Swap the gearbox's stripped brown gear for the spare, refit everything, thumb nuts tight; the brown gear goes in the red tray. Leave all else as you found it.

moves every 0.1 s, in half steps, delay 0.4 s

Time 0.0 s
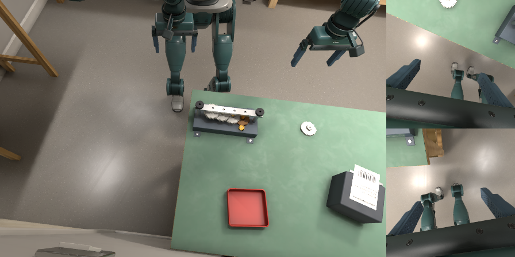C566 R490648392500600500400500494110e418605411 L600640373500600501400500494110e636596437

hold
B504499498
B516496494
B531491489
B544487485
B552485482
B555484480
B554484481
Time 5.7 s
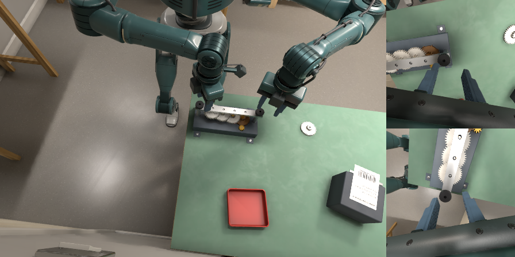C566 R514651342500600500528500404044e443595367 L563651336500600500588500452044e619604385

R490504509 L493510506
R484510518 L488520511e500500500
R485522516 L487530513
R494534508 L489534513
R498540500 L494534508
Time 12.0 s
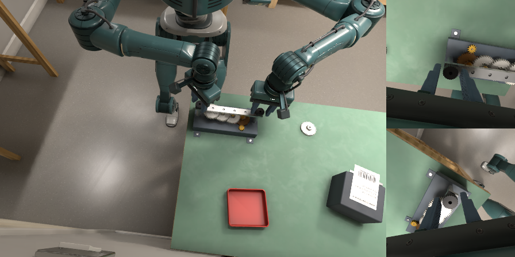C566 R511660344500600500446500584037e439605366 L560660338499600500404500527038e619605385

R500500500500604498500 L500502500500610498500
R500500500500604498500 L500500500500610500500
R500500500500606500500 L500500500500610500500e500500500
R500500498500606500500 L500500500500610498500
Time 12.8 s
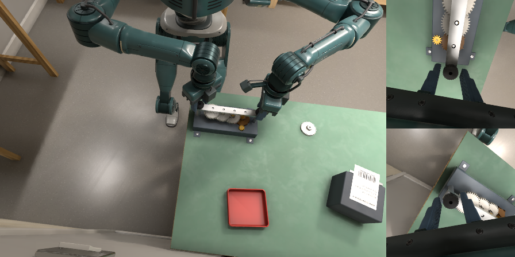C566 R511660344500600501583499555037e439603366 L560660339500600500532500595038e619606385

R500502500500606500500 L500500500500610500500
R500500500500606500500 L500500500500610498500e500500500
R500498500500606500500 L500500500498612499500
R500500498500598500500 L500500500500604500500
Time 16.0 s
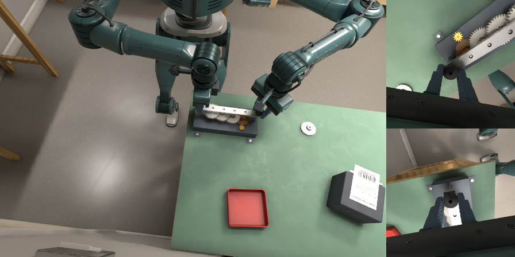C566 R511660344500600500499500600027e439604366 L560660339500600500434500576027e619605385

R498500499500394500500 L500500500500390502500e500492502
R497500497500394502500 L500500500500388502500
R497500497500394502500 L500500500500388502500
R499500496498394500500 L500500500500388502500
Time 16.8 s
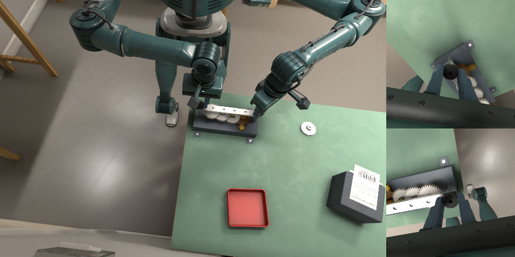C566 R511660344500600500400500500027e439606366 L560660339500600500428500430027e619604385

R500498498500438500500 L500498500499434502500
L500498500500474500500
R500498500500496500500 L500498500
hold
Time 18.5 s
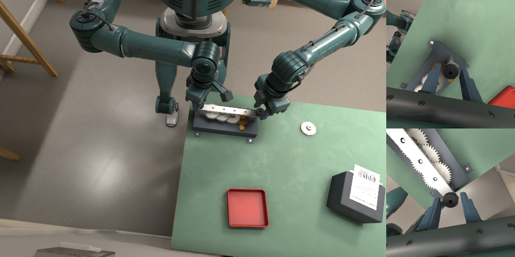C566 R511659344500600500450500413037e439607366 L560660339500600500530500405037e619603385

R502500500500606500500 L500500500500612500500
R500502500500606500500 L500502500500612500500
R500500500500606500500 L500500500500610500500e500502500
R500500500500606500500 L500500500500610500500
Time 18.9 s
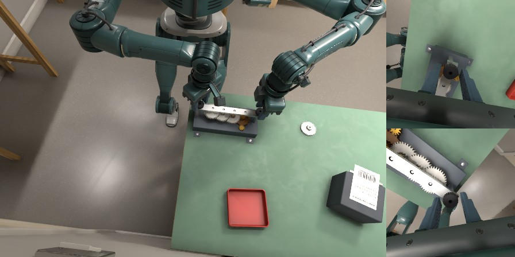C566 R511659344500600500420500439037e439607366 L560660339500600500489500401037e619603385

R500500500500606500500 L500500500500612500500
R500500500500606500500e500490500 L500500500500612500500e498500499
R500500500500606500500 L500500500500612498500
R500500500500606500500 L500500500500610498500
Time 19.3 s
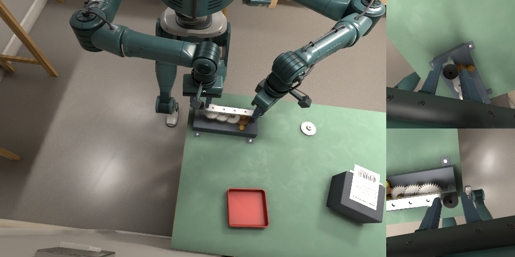C566 R511659344500600500401500513037e439606366 L560660339500600500420500440037e619604385

R500502500500606500500 L500502500500610500500
R500500500500606500500 L500502498500612500500e500500500
R500500500500606500500 L500500500500612500500
R500500500500604500500 L500500500500610500500
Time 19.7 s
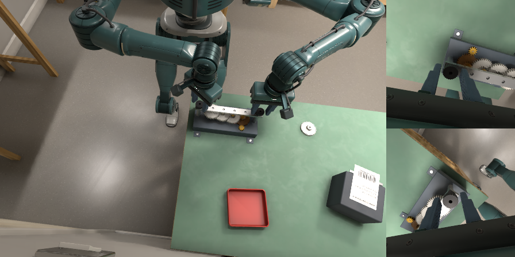C566 R511659344500600501438499578037e439605366 L560660339500600500401500517037e619604385

R500500500498604500500 L500500500500610500500
R502500500498606500500 L502500500500610498500e500498500
R500502500500606500500 L500500500500612498500
R500502500500606498500 L498500500500612500500
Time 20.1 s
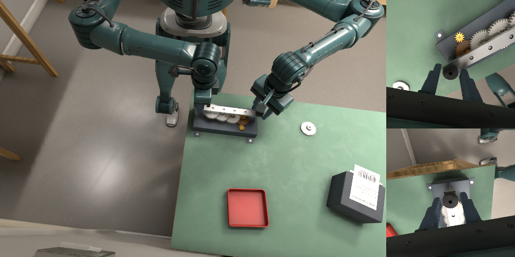C566 R511660344500600501511499599037e439604366 L560660339500600501445499583037e619605384

R500500500500606498500e499488502 L500502500500610500500e502500500
R500500500500606500500 L502500500500610500500
R500500500500604500500 L500500500500610500500
R502500500500604500500 L500502500500610500500
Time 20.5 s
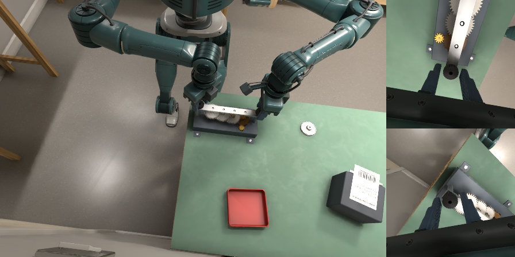C566 R511660344500600501577499563037e439603366 L560660338501600501523499597037e619605384

R500500500500606500500 L500502500500612498500e500498500
R500500500500606500500 L500500500498612499500
R500500500500606500500 L500498500498610500500
R500500500500606500500 L500500500500610500500
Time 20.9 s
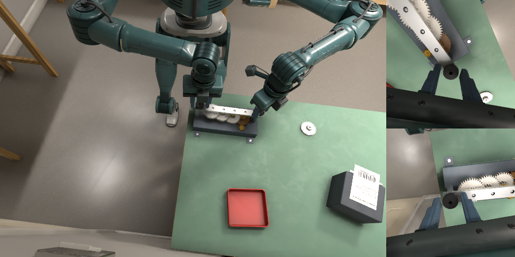C566 R511660344501600500600499491037e439601366 L560660338500600501586500551037e619606384

R500500500500598500500 L500502500500604500500e500502500
R500500500500562500500 L500500500500568500500
R500500500500524500500
L500500500
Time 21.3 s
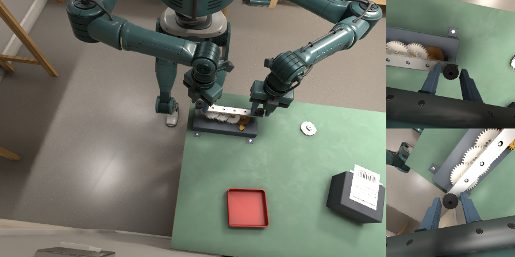C566 R511660344500600500565500424037e439599367 L560660338500600499596500472037e619607385

R500500500500500500486 L500500500500500500486
hold
L500500500
hold
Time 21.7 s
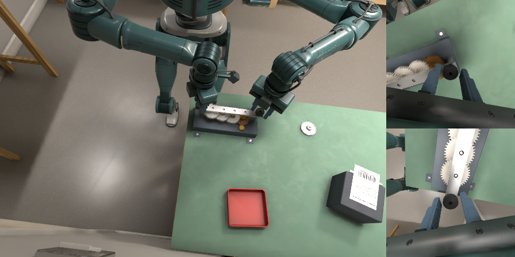C566 R511660344500600500532500405037e440598367 L560660339500600500577500437037e619607385

R500500500500492500500 L500500500500492500500
R500500500500456500500 L500500500500454500500
R500500500500418500500 L500500500500414500500
R500500500500400500500 L500500500500394500500e498492499
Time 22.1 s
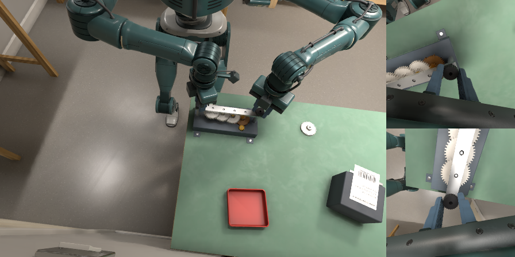C566 R511660344500600500532500405027e440598367 L560660339500600500577500437027e619607385

R500500500500396500500 L500500500500390500500
R501500498500394500500 L500500500500388500500
R501500498500394500500 L500500500500388502500
R501500498500394500500 L500500500500388502500e500498500
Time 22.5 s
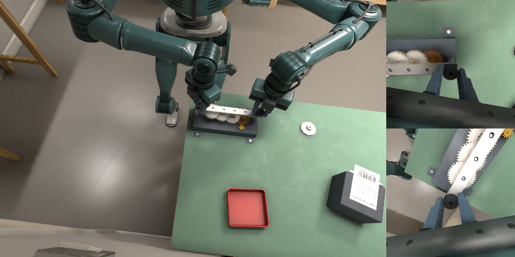C566 R511660344500600500567500426027e439599367 L560660339500600500596500474027e619607385

R501500498500394500500 L500500500500390502500
R501500498500394500500 L500500500500390502500
R504500499500394500500 L500500500500390502500e503494503
R504500499500394500500 L500500500500388502500
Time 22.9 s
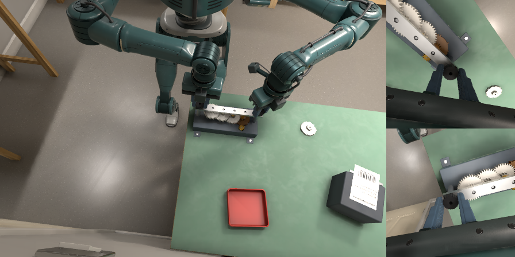C566 R511660345501600500600499493027e439601366 L560660339501600500585499552027e619607384

R504500499500394500500 L500500500500388500500
R504500499500394500500 L500500500500388500500
R504500499500394498500 L500500500500390502500e503494503
R504500499500394498500 L500500500499390502500
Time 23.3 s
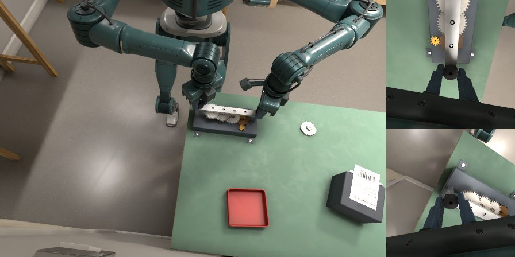C566 R511660345500600501576499565027e439603366 L560660339500600501521499598027e619606384

R504500501500394500500 L500500500500390500500
R504500501500394500500 L500500500500388500500
R504500501502394500500 L500500500500388502500e498494499
R504500501502394500500 L500500500500388502500
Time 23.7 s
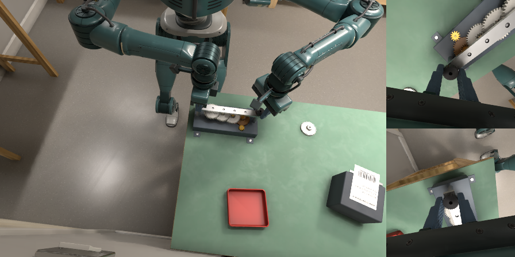C566 R511660344500600501508499600027e439604366 L560660339500600500443500582027e619605384

R505500503502394500500 L500500500500390502500
R505500503502392500500 L500500500500390502500
R503500503502392500500 L500500500499388502500e500494502
R503500503502394500500 L500500500499388502500
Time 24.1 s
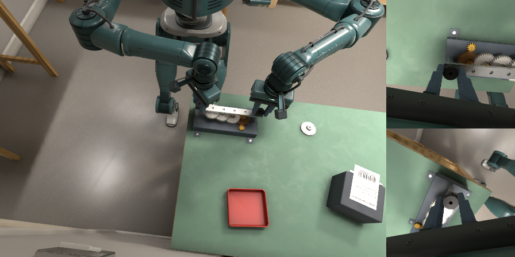C566 R511660344499600500436500577027e439605366 L560660339500600500401500515027e619605385

R503500503502394501500 L500500500500388502500
R503500503500394502500 L500500500500388502500
R503500503500394502500 L500500500498388500500e500490502
R500500502500392502500 L500500500500390500500
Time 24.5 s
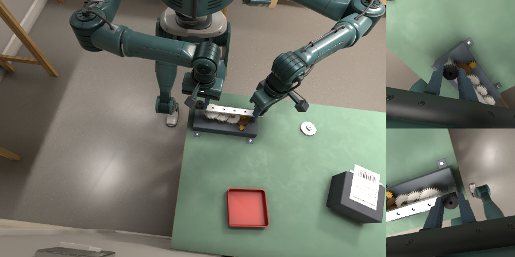C566 R511660344500600500401500510027e439606366 L560660339500600500421500438027e619604385

R500500502500400502510 L500498500500396500510
R500498502500438502500 L500498500498434500500
R500496502500476500500 L500496500498476500500
hold
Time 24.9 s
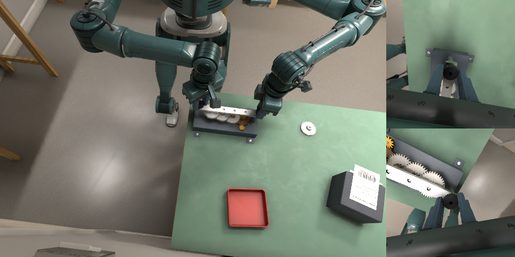C566 R511660344500600499422499438027e439607366 L560660339500600500491500400027e619603385

hold
hold
hold
hold
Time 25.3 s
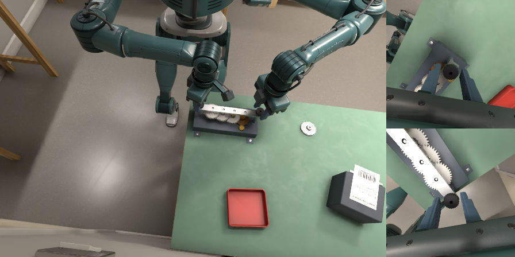C566 R511659344500600499451499413037e439607366 L560660339500600499530499405037e619603385

R500500500500544500500 L500500500500544500500
R500502500502586500500 L500502500502590500500
R500502500502604500500 L500502500501610498500e497502497
R500500500500604500500 L500500500500610498500
R500500500500606498500 L500500500500610500500
R500500500500606498500e498490500 L500502500500610500500e498500499
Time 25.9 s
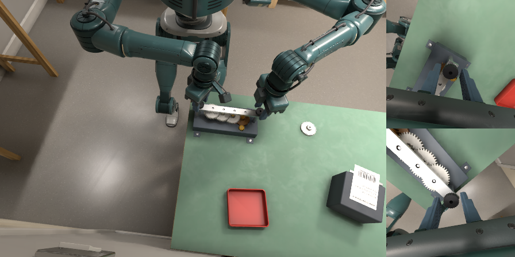C566 R511659344500600499433500425037e439607366 L560660339500600499508499400037e619603385

R500500498500606500500 L500500500500612498500
R500500500500606500500 L500498500500612498500
R500502502500606498500 L500500500501610498500
R500500500500606498500 L502502500501610498500e500498500
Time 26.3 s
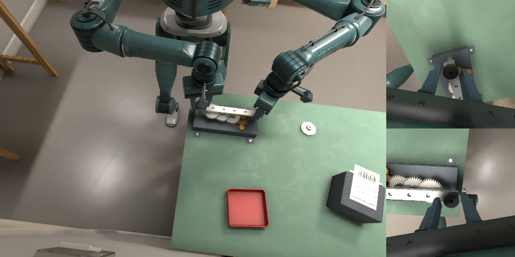C566 R511659344501600500400501493037e439607366 L560660339500600500434500425037e619604385

R500500498500606498500 L500502500500612498500
R500500500500606500500 L500500500500612500500
R500500500500606500500 L500500500500612500500
R500500500500606498500 L500500500500610498500
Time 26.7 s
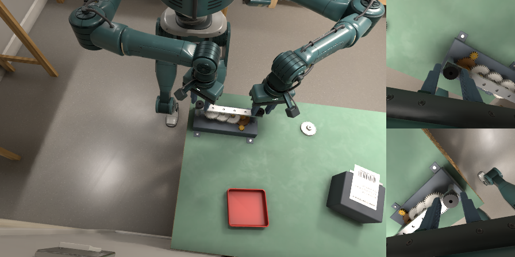C566 R511660344501600500424501565037e439605366 L560660339501600500400501497037e619604385

R500500500500606498500 L500500500500610498500e500500500
R498500500500604500500 L498500500500612498500
R500502500500604500500 L500500500500612498500
R500502500500606500500 L500502500501610498500e500498500
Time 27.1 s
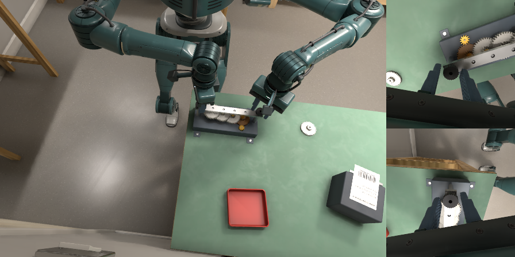C566 R511660344501600500491500600037e439604366 L560660338500600499429500571037e619605385

R500500500500606498500 L500502498502610500500
R500500500500606498500e500486502 L500500498500612500500
R500500500500606500500 L500500500500610500500
R500500500500606500500 L500500502500610498500e500498500
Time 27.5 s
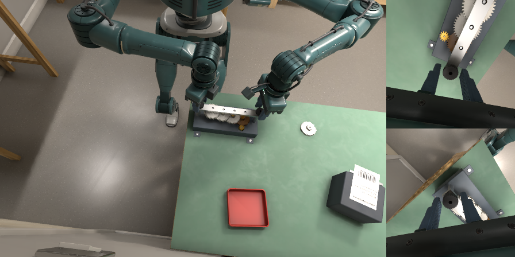C566 R511660344500600499563500578037e439603366 L560660339501600499503501600037e619606385

R500500500500606500500 L500500500500612498500
R498500500500604500500 L500500500500612500500
R498500500500606500500 L500502500500610500500
R500500500500606498500 L500502500500610500500e500502500
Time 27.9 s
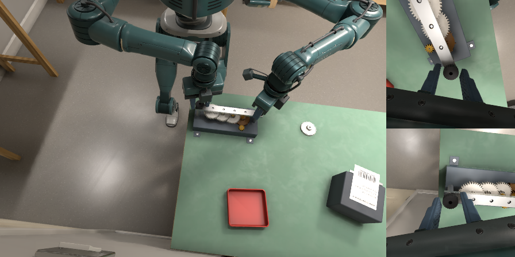C566 R511660344500600499599500511037e439601366 L560660338500600500574500567037e619606385

R500500500500606498500 L500500500500610500500
R500500500500598500500 L500500500500604500500
R500500500500562500500 L500500500500566500500
R500500500500524500500 L500500500500526500500
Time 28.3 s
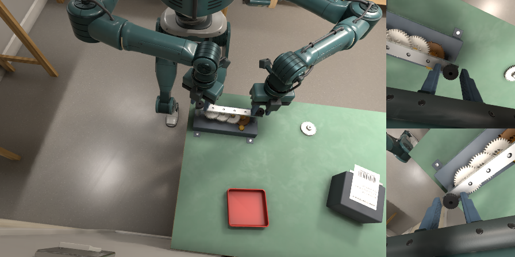C566 R511660344499600499579500438037e440599366 L560660338500600500600500492037e619607385

hold
R500500500500500500485 L500500500500500500485
hold
hold
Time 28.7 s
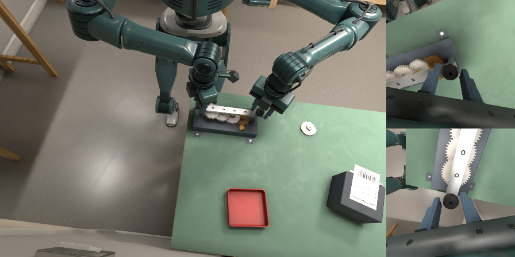C566 R511660344500600500533500406037e440598367 L560660338499600500578501437037e619607385

hold
R500500500500492500500 L500500500500492500500
R500500500500456500500 L500500500500454500500e498492499
R500500500500418502500 L500500500500414500500
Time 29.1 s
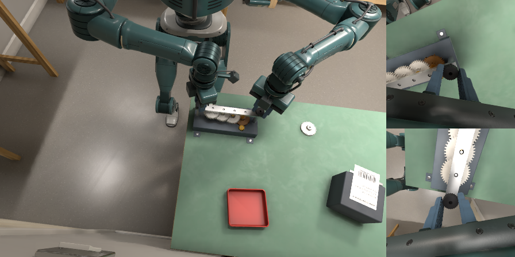C566 R511660344500600500533500405027e440598367 L560660338499600500577501436027e619607385

R500500500500398502500 L500500500500394500500
R500500500500394500500 L500500500500390500500
R500500500502394500500 L500500500500388500500e498494499
R500500500500394502500 L500500500500388500500
